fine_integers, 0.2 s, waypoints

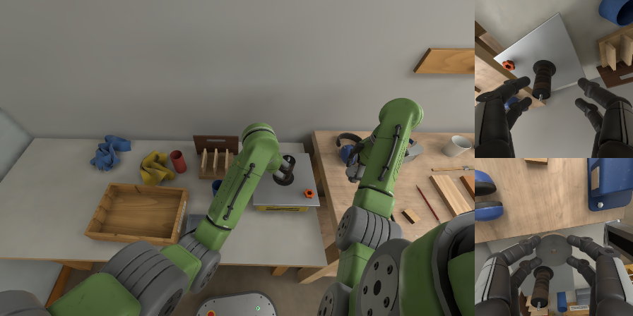R 453 -457 171, 0 0 -100, -96 29 0, 37, tips 19 -26 146, 18 27 146, -18 27 146, -18 -27 146. L 510 -173 177, 33 -27 -90, 64 77 0, 72, tips 18 44 147, 18 -44 147, -18 -44 147, -18 44 147. Base. Camera 107 -13 789, 59 -7 -80, -13 -99 0
45340,-45706,17107,-18655,25265,3,3731,1928,-2612,14565,1842,2719,14573,-1842,2742,14564,-1842,-2726,14581,50963,-17295,17715,9161,25545,-2065,7159,1842,4373,14693,1842,-4386,14657,-1842,-4386,14657,-1842,4387,14659,0,0,0

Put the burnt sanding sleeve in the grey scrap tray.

45272,-45653,16914,-18676,25305,11,2274,1828,-260,13647,1842,-673,13147,-1842,-686,13197,-1842,736,13193,52867,-21608,16422,9796,25237,-2295,7160,1842,4355,14693,1842,-4477,14680,-1842,-4477,14681,-1842,4379,14665,14,0,0
